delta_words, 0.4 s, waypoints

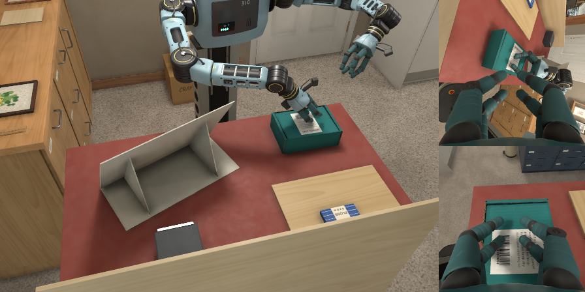R 325 879 1000, 66 74 12, 18 -1 -98, 25, tips 18 -20 131, 19 20 131, -19 20 131, -19 -20 131. L 448 771 1099, -57 63 -52, -49 -78 -40, 15, tips 19 16 131, 19 -15 131, -19 -15 131, -19 16 131. Base. Camera 975, 0 72 69, 100 0 0

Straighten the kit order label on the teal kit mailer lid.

R left 11 up 11 near 2 tipaway 0 close 2t500501500i500499500m500499500r500500500 L down 1t500500500i500500500m500499499r500500500 B500500500
